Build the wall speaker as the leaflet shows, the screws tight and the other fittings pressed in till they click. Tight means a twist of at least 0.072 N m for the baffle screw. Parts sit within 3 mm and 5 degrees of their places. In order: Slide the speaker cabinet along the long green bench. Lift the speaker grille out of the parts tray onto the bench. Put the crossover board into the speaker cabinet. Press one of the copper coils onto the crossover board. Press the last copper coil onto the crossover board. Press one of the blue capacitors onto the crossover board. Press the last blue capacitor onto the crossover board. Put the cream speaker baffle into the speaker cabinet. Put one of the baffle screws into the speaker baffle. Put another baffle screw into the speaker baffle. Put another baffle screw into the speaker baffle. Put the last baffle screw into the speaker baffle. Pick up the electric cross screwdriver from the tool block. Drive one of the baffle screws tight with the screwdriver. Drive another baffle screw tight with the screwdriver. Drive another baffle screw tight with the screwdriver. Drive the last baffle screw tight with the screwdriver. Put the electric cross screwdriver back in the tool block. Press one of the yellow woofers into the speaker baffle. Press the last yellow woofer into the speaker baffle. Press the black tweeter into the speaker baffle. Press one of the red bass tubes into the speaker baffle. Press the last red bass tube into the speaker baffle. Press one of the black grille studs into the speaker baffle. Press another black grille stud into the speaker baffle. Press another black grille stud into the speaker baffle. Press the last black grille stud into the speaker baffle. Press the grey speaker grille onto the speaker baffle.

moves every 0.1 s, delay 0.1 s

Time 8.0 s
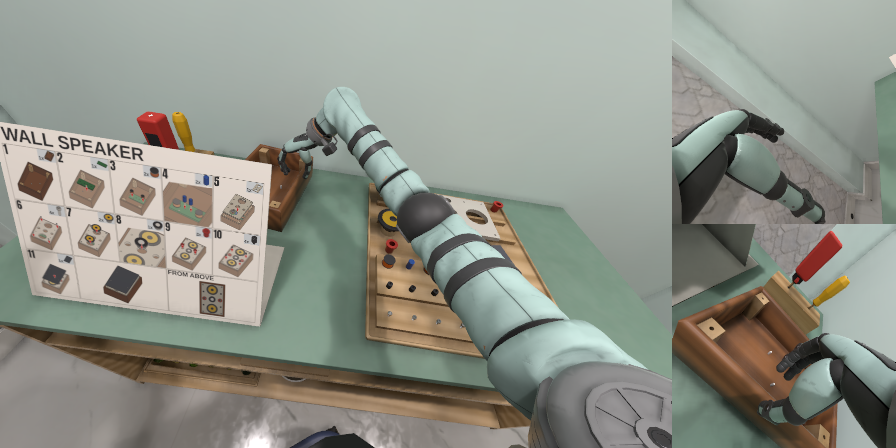C547 R484594380500600500402500522038t513514604i518564605m503564605e547568319 L351542286478593530555537426081t513510603i518411604m503410605e378532184 E475532

R501508499
R501517499501500501500
R502519499
R502515500
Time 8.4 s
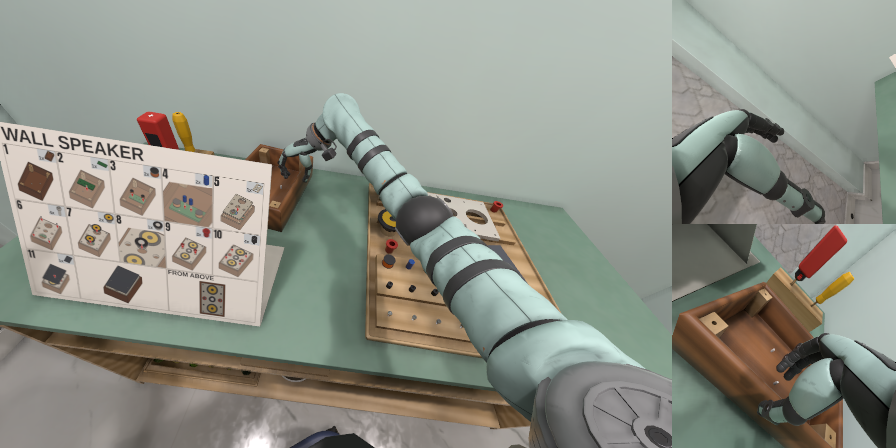C547 R484599380500600500402500522038t513514604i518564605m503564605e547570318 L351542286478593530555537426081t513510603i518411604m503410605e378532184 E475532

R502508499
hold
hold
hold
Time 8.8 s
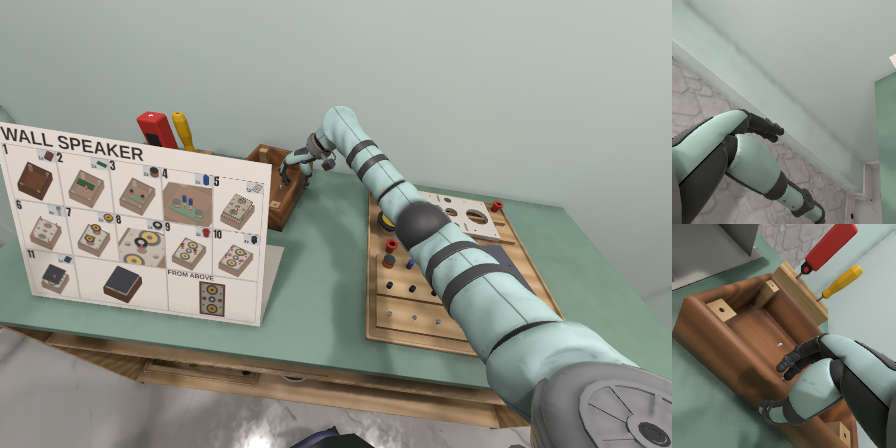C547 R484603380499600501402499522038t513514604i518564605m503564605e547572318 L351542286478593530555537425081t513510603i518411604m503410605e378532184 E475532

R501498499t500504500i500498500m500498500
Rt500506500i500496500m500496500
Rm500496500
Rt500505500i500496500m500496500
Rt500504500i500496500m500496500
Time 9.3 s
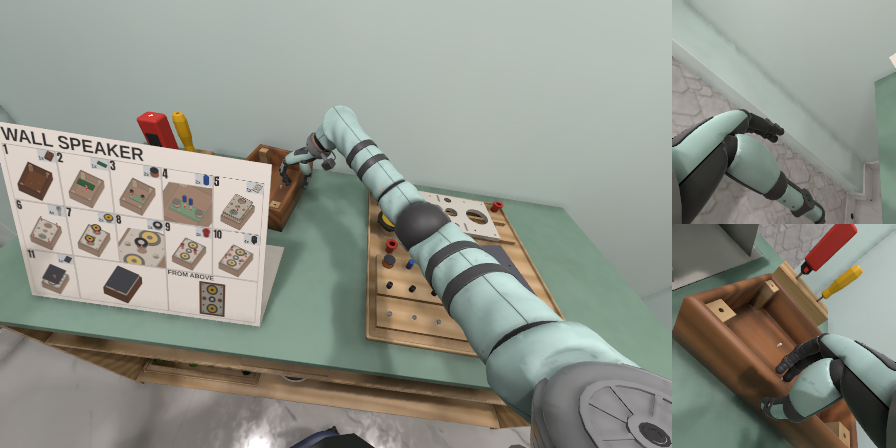C547 R484603381500600500402499522030t513519604i518561605m504561605e547572318 L351542286478593530555537425081t513510603i518411604m503410605e378532184 E475532

Rt500504500i500496500m500496500
Rt499504500i500496500m500496500
Rt499504500i500496500m500496500
Rt500504500i500496500m500496500
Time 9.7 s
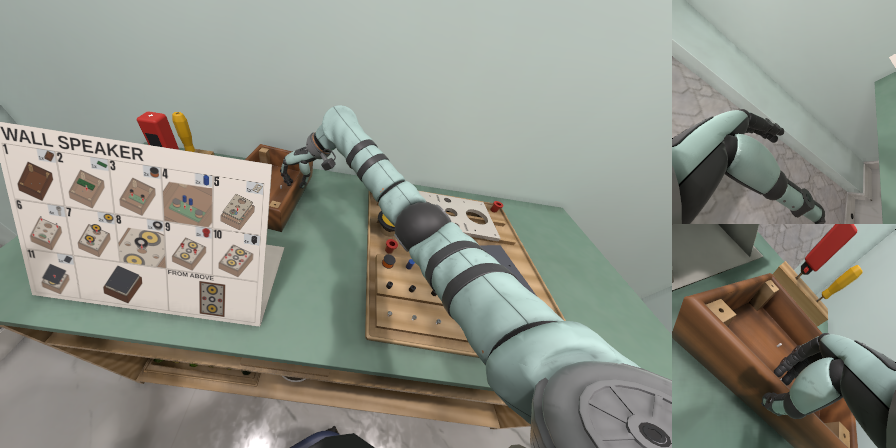C547 R484603381500600501402499522020t513524604i518556605m504556605e547572318 L351542286478593530555537425081t513510603i518411604m503410605e378532184 E475532

Rt500504500i500496500m500496500
Rt500504500i500496500m500496500
Rt500504500i500496500m500496500
Rt500499500i500496500
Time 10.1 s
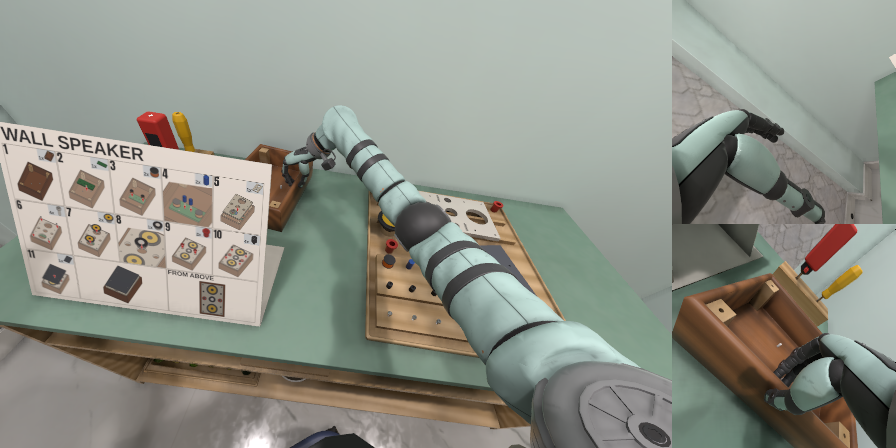C547 R484603381500600501402499522011t513528605i518552605m504551605e547572318 L351542286478593530555537425081t513510603i518411604m503410605e378532184 E475532

Rt500503499i500499500m500499500
Rt501511496i500495498m500497498
Rt502518493i499491496m500495497
Rt502519492i499490495m500494497
Rt502518493i499490496
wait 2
R506498497
